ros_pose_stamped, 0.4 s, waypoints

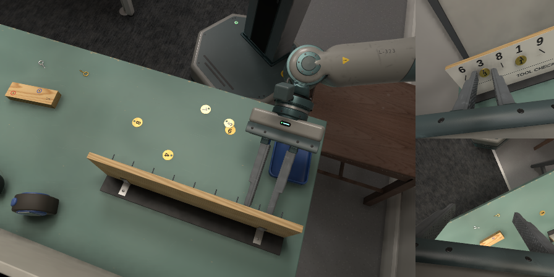R 642 49 220, 0 0 -100, 0 100 0, 128. L 588 644 87, 75 53 -41, 50 -85 -19, 30. Camera 724 662 620, -23 -31 -92, -82 58 1
right_pose: {position: {x: 0.6416, y: 0.0491, z: 0.2199}, orientation: {x: 0.000, y: 1.000, z: -0.001, w: 0.001}}
right_gripper: {position: 0.1280}
left_pose: {position: {x: 0.5879, y: 0.6441, z: 0.0875}, orientation: {x: -0.821, y: -0.171, z: -0.500, w: 0.218}}
left_gripper: {position: 0.0304}

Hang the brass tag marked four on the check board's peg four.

right_pose: {position: {x: 0.6415, y: 0.0491, z: 0.2200}, orientation: {x: 0.000, y: 1.000, z: 0.000, w: 0.001}}
left_pose: {position: {x: 0.5733, y: 0.6099, z: 0.0915}, orientation: {x: -0.831, y: -0.227, z: -0.476, w: 0.178}}
